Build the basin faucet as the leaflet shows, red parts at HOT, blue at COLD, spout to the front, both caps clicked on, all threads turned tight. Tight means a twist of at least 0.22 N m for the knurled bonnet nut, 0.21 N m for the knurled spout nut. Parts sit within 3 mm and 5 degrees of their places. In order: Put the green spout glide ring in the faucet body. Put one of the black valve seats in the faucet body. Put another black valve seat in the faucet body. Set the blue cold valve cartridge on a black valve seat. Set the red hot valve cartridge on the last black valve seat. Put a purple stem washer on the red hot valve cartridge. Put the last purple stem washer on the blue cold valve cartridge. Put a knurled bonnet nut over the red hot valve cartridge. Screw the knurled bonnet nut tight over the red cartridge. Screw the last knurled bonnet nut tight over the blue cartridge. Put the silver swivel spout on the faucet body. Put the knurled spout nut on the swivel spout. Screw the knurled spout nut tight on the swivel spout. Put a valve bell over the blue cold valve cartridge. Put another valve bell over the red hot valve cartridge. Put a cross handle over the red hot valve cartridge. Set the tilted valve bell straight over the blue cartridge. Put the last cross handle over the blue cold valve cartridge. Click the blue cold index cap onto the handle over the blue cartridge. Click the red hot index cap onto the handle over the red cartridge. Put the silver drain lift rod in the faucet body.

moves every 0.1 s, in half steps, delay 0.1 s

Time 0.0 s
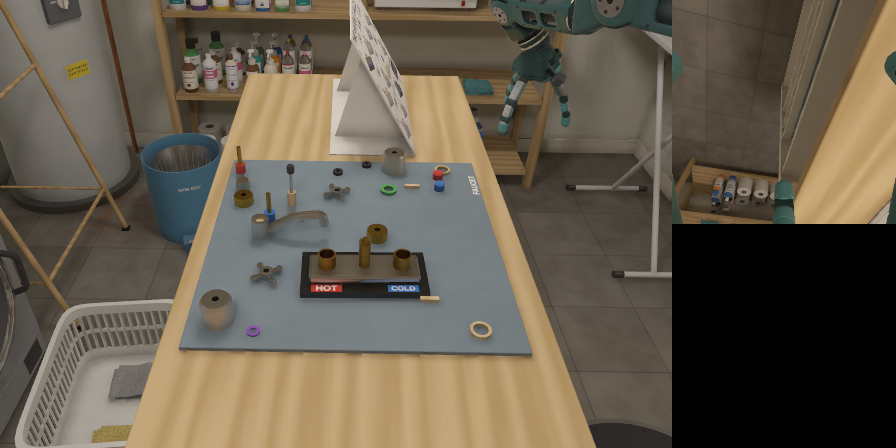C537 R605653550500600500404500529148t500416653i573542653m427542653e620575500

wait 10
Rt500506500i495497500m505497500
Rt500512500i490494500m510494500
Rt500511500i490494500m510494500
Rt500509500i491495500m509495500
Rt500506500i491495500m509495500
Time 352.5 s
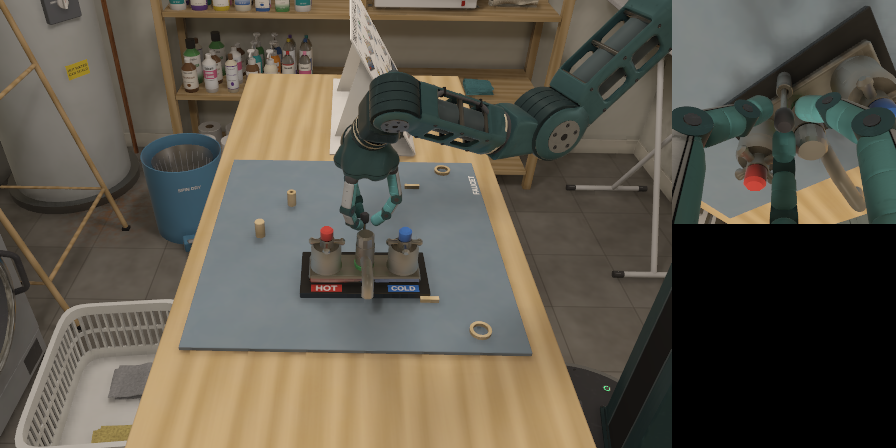C537 R513648446500600500543500410020t500482653i516509653m484509652e580608452

hold
R500480500
R500456500
R501440502499500506500
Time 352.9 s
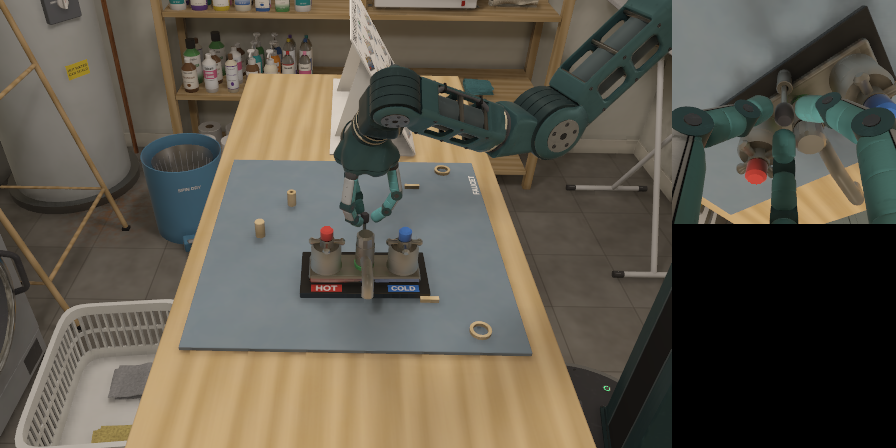C537 R513645446500600500543500410020t500482653i516509653m484509652e580608452

R503434500497500513500t500497500i502501500m498501501
R503428500497500518500t500492500i507504500m493504501
R503430500495500519500t500487500i512507500m489507500
R503450500497500513500t500484500i515509500m485508500
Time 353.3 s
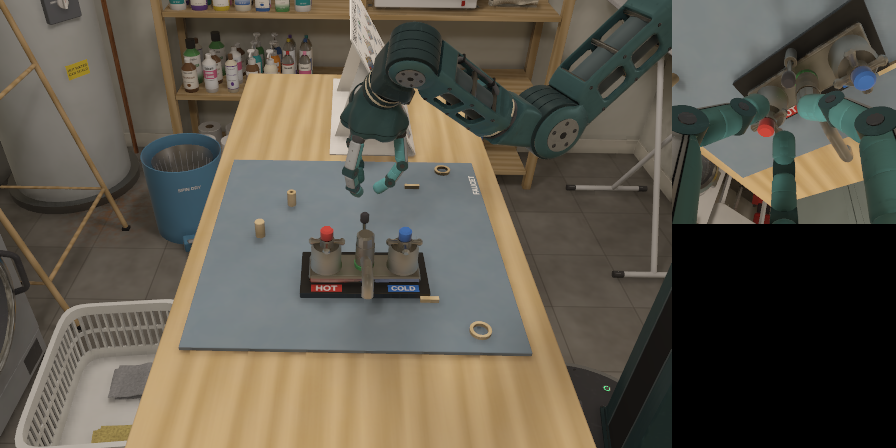C537 R513630446489599498543502410029t500477653i519511653m480511653e580607452

R501472502t500482500i516509500m484509500
R498488501500500500500m488507500
hold
hold
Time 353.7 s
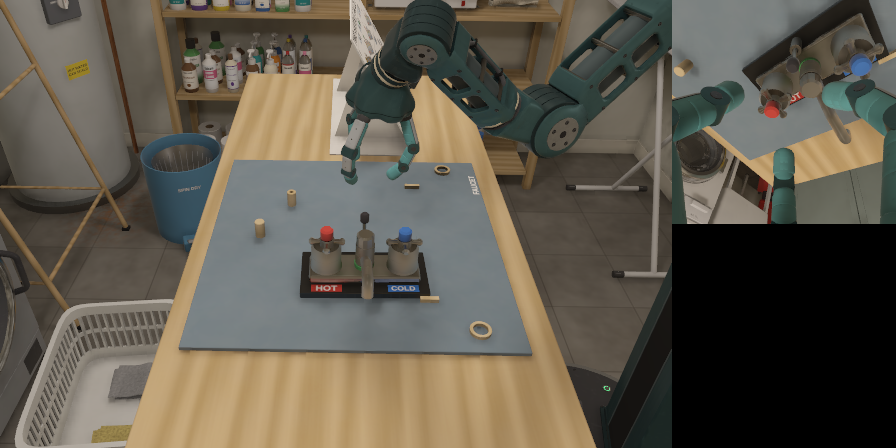C537 R513624447486599497543503410067t500458653i536521653m464521653e579607451

hold
hold
hold
hold
hold
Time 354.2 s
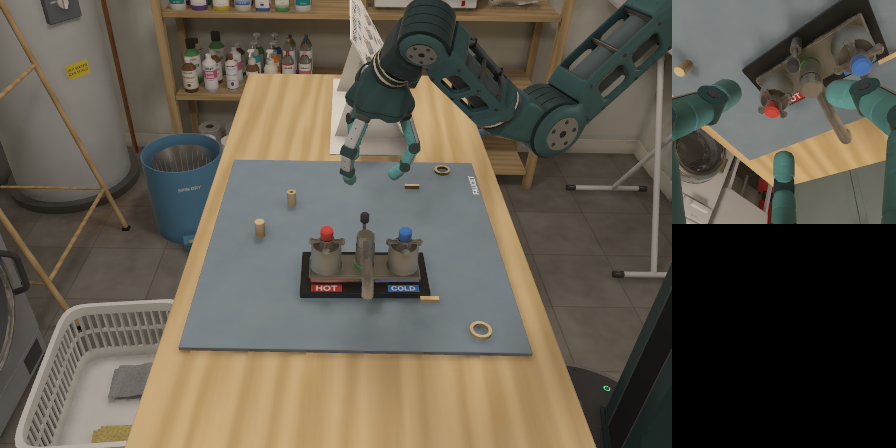C537 R513624447486599497543503410070t500457653i537521653m462522653e579607451

hold
hold
hold
hold
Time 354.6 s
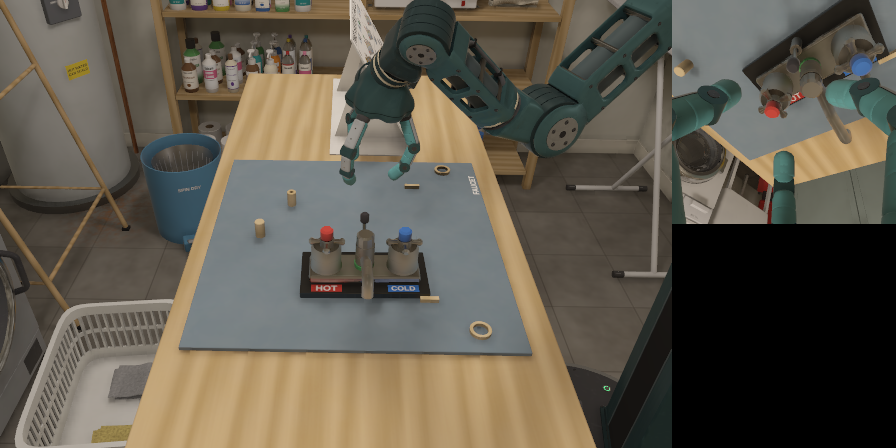C537 R513624447486599497543503410070t500457653i537521653m462522653e579607451

hold
hold
hold
hold
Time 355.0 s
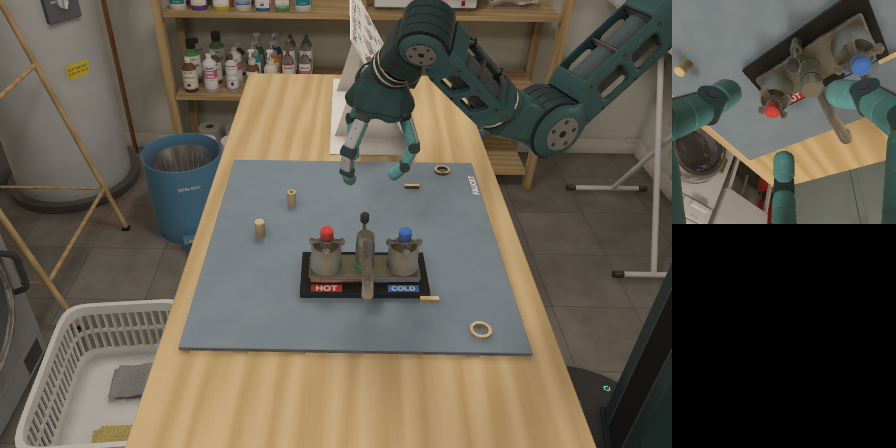C537 R513624447486599497543503410070t500457653i537521653m462522653e579607451

done
